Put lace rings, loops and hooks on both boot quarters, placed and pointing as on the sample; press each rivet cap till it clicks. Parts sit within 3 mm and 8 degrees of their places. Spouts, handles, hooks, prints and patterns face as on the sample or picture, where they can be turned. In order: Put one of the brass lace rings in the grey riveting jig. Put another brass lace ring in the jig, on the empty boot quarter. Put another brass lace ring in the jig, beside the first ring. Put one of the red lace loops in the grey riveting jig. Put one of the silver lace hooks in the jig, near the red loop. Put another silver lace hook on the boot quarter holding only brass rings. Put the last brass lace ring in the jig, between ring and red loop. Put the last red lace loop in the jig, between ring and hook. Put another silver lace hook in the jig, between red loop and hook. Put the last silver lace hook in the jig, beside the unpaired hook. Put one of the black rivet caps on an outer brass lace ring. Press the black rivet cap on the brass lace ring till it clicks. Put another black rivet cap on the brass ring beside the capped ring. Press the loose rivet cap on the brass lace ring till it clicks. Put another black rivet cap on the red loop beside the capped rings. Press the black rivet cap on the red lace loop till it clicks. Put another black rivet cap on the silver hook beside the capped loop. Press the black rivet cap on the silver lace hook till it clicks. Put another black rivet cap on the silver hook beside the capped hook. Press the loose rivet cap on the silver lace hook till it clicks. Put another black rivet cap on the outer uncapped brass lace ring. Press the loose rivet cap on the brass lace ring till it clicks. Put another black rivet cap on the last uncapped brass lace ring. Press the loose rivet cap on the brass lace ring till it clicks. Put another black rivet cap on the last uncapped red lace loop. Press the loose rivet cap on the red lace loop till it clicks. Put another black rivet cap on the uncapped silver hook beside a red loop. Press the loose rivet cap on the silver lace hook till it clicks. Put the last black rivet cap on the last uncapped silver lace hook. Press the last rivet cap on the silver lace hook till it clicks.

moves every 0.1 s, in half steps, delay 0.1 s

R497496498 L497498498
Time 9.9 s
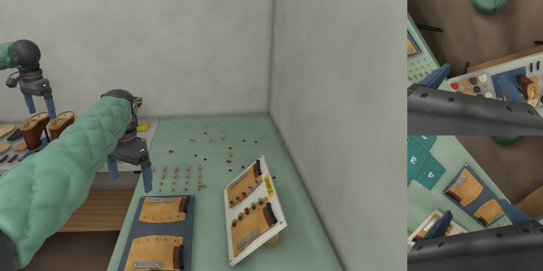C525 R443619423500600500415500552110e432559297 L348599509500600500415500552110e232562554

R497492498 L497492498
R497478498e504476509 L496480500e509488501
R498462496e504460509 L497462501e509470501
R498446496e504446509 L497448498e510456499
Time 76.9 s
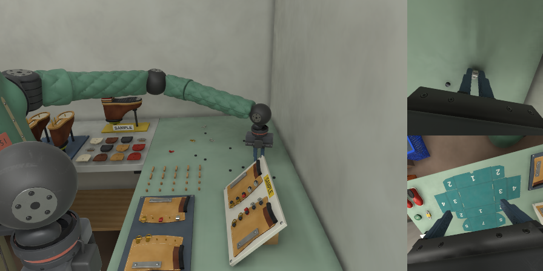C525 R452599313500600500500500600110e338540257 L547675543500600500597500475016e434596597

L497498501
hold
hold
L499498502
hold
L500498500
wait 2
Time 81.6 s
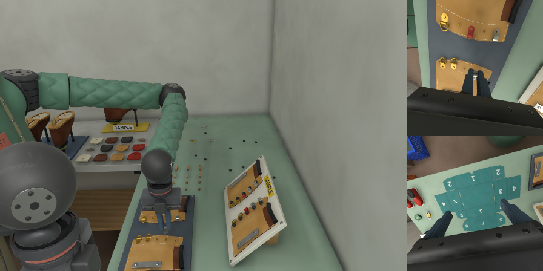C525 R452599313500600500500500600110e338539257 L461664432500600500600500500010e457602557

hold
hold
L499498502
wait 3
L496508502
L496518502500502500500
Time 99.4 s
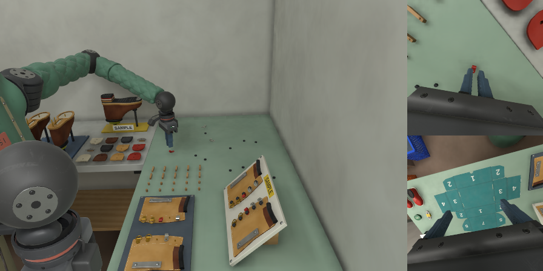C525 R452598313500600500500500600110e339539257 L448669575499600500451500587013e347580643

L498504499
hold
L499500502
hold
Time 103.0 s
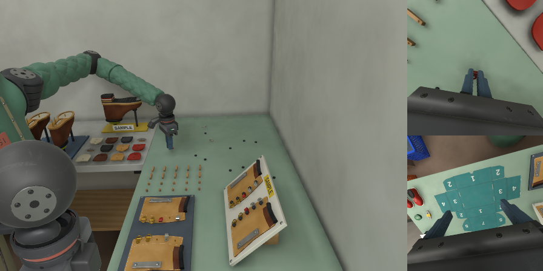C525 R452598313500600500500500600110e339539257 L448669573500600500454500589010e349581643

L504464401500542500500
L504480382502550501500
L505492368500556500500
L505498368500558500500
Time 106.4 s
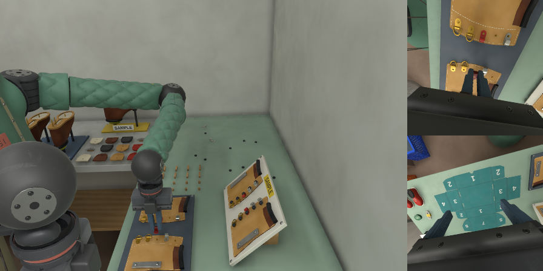C525 R452599313500600500500500600110e338539257 L454664432500600500600500500010e456602558

hold
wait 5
L499508502500502500500
L497518501500504500500
L497524501
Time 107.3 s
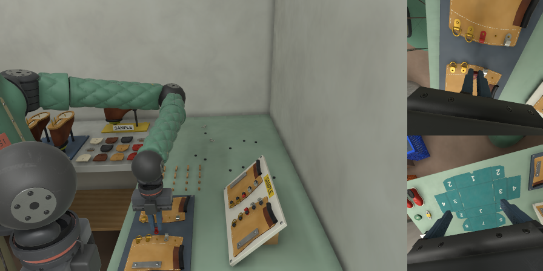C525 R452599313500600500500500600110e338539257 L454665432500600501600500499010e456602558

L499522502
L499516502
L498510503
L498506503
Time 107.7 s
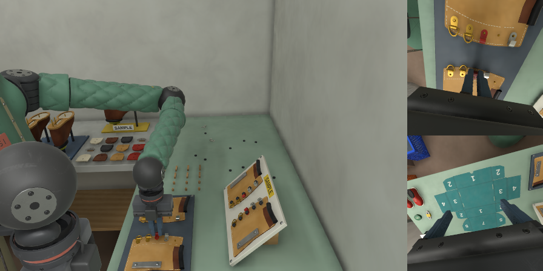C525 R452599313500600500500500600110e338539257 L454670432500600500600500498010e456605558

L499506502
hold
hold
hold
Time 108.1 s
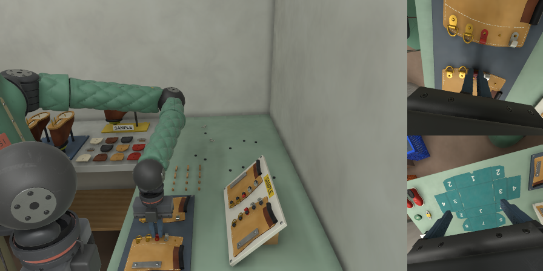C525 R452599313500600500500500600110e338539257 L454671432500600501600500498010e455606558

L497498501498500499510
L499498502498500499505
L498498503
hold
hold
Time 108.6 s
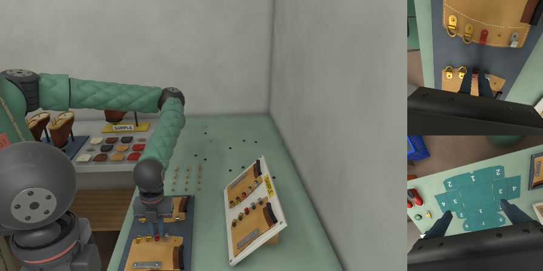C525 R452599313500600500500500600110e338539257 L454671433500600500600500498015e455606558

hold
L499488502
L499474502
L500462514500498500500
L503458540500494500500
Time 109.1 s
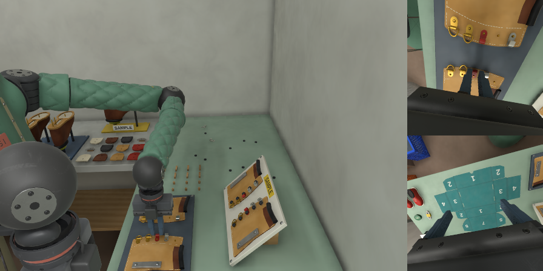C525 R452599313500600500500500600110e338539257 L454668433500600500600500498015e455605558

L509466572500488500500e477472563
L514474598500482500500
L516484617500478500500
L518494632500474500500
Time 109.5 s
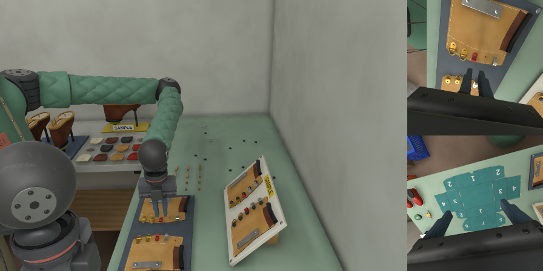C525 R452598313500600500500500600110e338539257 L457662449500600500600500508015e451600571

L521498636500474500500
L520498640502472501500e417484609
L518498637502474501500e416480599
L519498638500474500500e410480594
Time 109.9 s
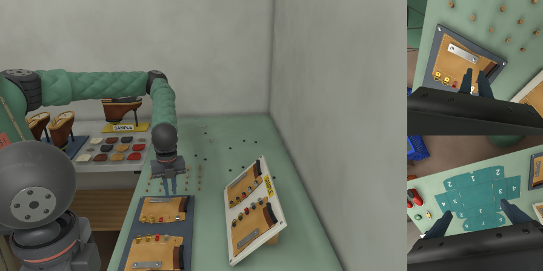C525 R452598313500600500500500600110e338539257 L461662477500600500596500527015e434597596

L519498638500474500500e408482586
L521498639500474500500e408480579
L521498639500474500500
L521498636500474500500
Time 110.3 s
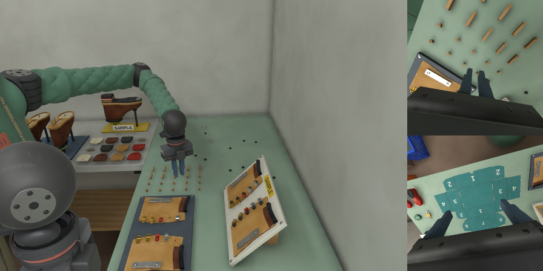C525 R452599313500600500500500600110e338539257 L466662505500600500589500545015e414592616

L521496639503472499500
L519498638503472499500e419480546
L519496638500474500500e419480541
L521490636500474500500e425480536
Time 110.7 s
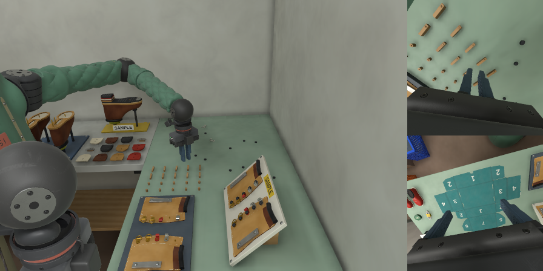C525 R452598313500600500500500600110e338540257 L471662534500600500579500562015e394589629

L518486639500474500500e432480528
L521482639501474498500
L521486636501474498500
L519492638500474500500
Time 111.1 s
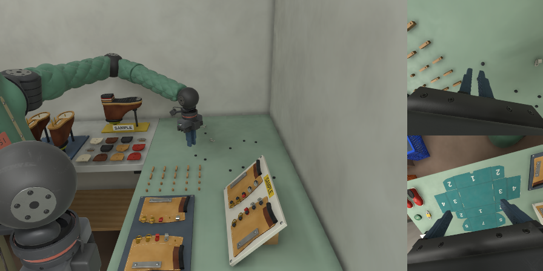C525 R452598313500600500500500600110e338539257 L476659562500600500566500575015e377584637

L519496638500472500500
L519500638500472500500
L521502636503474499500
L519504635503474499500e485490505
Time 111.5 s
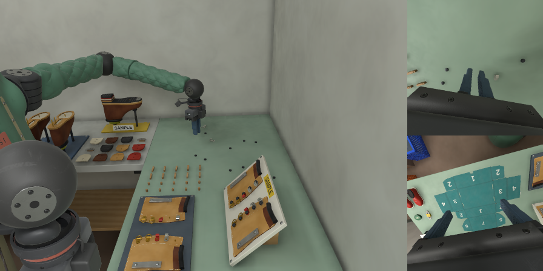C525 R452598313500600500500500600110e339539257 L481659592500600499549501587015e367582640

L519506635501474498500
L520504640501474498500
L518506632500474500500
L520504626502476501500
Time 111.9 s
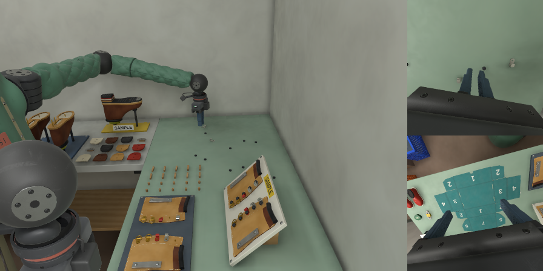C525 R452598313500600500500500600110e339539257 L485661620500600500532500595015e363581641

L518506611503482499500
L515506592501488498500
L509516560
L502532530
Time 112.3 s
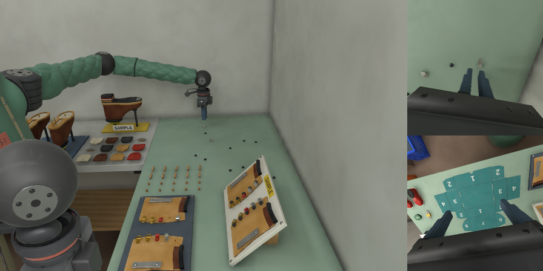C525 R452598313500600500500500600110e339539257 L489663642500600499521501598015e365582640

L498536506
L499526497
L500514496
L499506497
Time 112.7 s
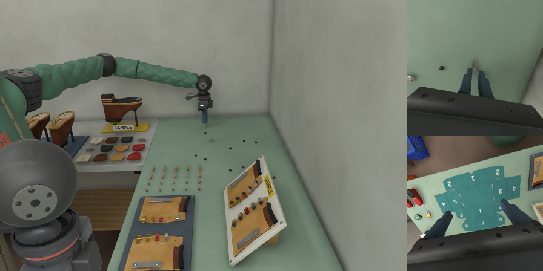C525 R452598313500600500500500600110e339539257 L489670645500600500521500598015e366584640

hold
hold
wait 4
L499496494
hold
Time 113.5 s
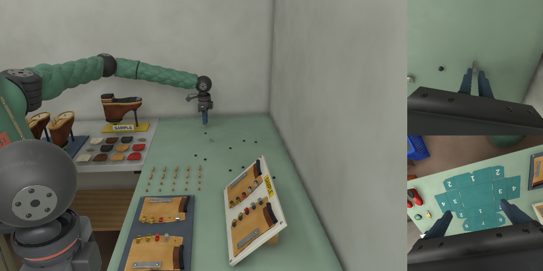C525 R452598313500600500500500600110e339539257 L490671644500600500521500598015e367584640

hold
L499494497
hold
hold
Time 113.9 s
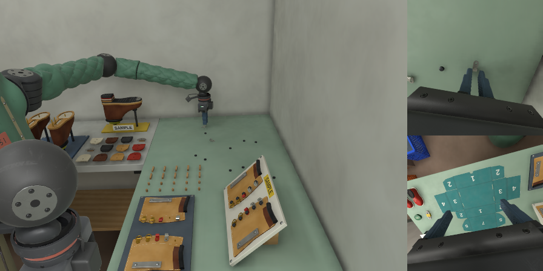C525 R452598313500600500500500600110e338539257 L490671644500600500521500598015e367584640

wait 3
L496504500500498500500
L496510500
L496514500500498500500e517500496
L497512498
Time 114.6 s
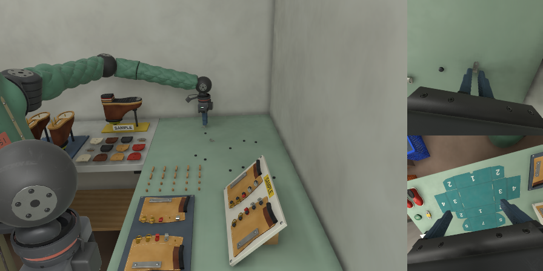C525 R452598313500600500500500600110e338539257 L489672644500600500520500598015e367585640

L497508498
L497508498
hold
hold
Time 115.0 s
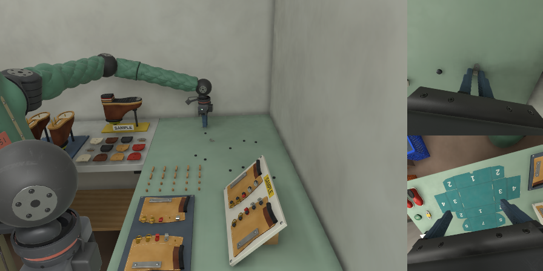C525 R452598313500600500500500600110e339539257 L489675644500600500520500598015e367584639

hold
L497496501500498500485
hold
L498496499
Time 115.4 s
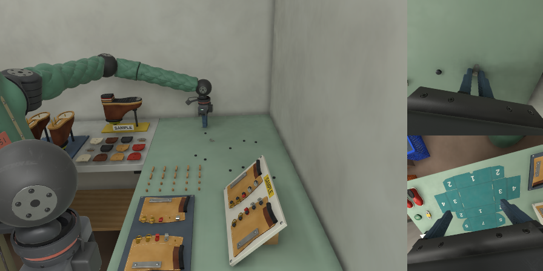C525 R452598313500600500500500600110e339539257 L489675644500600500519500598015e367584639

hold
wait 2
L498488499
L498474499
L496458488500504500500
